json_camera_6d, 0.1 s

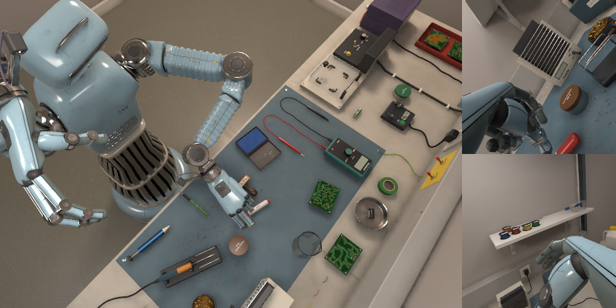R -220 35 468, 74 17 65, 12 92 -37, 108, tips 16 23 126, 25 155 127, 7 155 127, -11 156 122, -28 156 103. L 34 187 900, 34 35 87, -54 -69 49, 35, tips 16 -63 127, 25 -115 127, 7 -115 127, -9 -63 72, -20 -61 62. Camera 968, 0 -42 -91
{"right": {"position": [-0.220, 0.035, 0.468], "rotation": [0.665, -0.346, -0.662, 0.115, 0.923, -0.367], "gripper": 0.108, "thumb": [0.016, 0.023, 0.126], "index": [0.025, 0.155, 0.127], "middle": [0.007, 0.155, 0.127], "ring": [-0.011, 0.156, 0.122], "little": [-0.028, 0.156, 0.103]}, "left": {"position": [0.034, 0.187, 0.900], "rotation": [-0.770, 0.637, 0.041, -0.542, -0.686, 0.485], "gripper": 0.035, "thumb": [0.016, -0.063, 0.127], "index": [0.025, -0.115, 0.127], "middle": [0.007, -0.115, 0.127], "ring": [-0.009, -0.063, 0.072], "little": [-0.020, -0.061, 0.062]}}

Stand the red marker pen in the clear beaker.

{"right": {"position": [-0.220, 0.035, 0.468], "rotation": [0.665, -0.346, -0.662, 0.115, 0.923, -0.367], "gripper": 0.108, "thumb": [0.016, 0.023, 0.126], "index": [0.025, 0.155, 0.127], "middle": [0.007, 0.155, 0.127], "ring": [-0.011, 0.156, 0.122], "little": [-0.028, 0.156, 0.103]}, "left": {"position": [0.042, 0.203, 0.924], "rotation": [-0.770, 0.637, 0.045, -0.542, -0.690, 0.480], "gripper": 0.035, "thumb": [0.016, -0.063, 0.127], "index": [0.025, -0.115, 0.127], "middle": [0.007, -0.115, 0.127], "ring": [-0.009, -0.063, 0.072], "little": [-0.020, -0.061, 0.062]}}
